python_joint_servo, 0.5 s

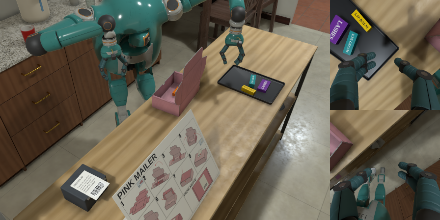R joints 99 69 -51 131 -82 101 -5, 387 -165 169, 17 -1 -99, 0 -100 1, 60, tips 0 -39 146, 12 38 147, -12 38 147. L joints 71 117 -56 117 -70 66 -83, 407 429 120, 19 -10 -98, -26 -96 5, 41, tips 0 30 145, 12 -29 147, -12 -29 146. Torso joints 433. Base. Camera 1531 -335 995, -69 25 -68, 34 94 0
right.servo_j([1.725, 1.212, -0.885, 2.293, -1.426, 1.762, -0.084])
right.gripper.move(0.060)
right.move_thumb(0.000, -0.039, 0.146)
right.move_index(0.012, 0.038, 0.147)
right.move_middle(-0.012, 0.038, 0.147)
left.servo_j([1.239, 2.035, -0.969, 2.044, -1.223, 1.156, -1.440])
left.gripper.move(0.041)
left.move_thumb(0.000, 0.030, 0.145)
left.move_index(0.012, -0.029, 0.147)
left.move_middle(-0.012, -0.029, 0.146)
torso.move(0.433)
base.move(0.000, 0.000, 0.000)

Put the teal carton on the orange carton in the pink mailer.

right.move_thumb(0.000, -0.039, 0.145)
left.servo_j([1.188, 1.895, -1.046, 1.545, -1.062, 1.145, -2.283])
left.gripper.move(0.042)
left.move_middle(-0.012, -0.028, 0.147)
